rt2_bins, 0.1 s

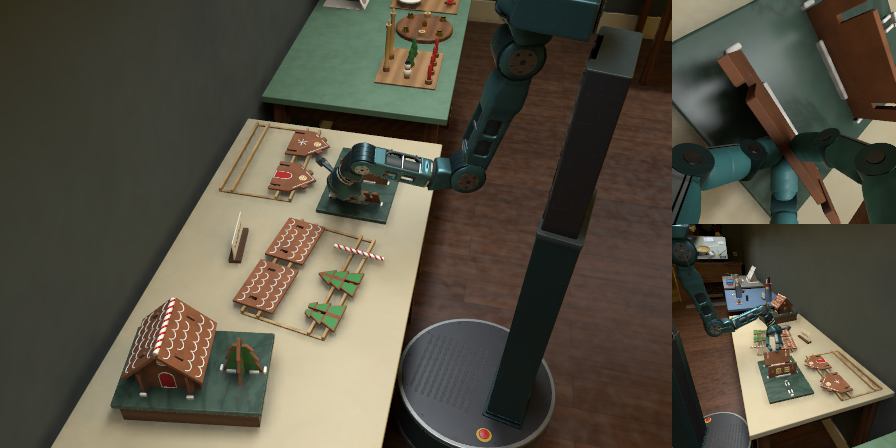R 454 32 78, 6 -59 -80, -78 -53 33, 6, tips 0 -10 149, 12 7 151, -9 5 149. Base. Camera -106 1367 1284, 31 -67 -68, -91 -42 0

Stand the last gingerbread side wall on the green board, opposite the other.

0 127 128 128 133 127 128 254 128 128 128 128 128 128 128 128 128 128 128 128
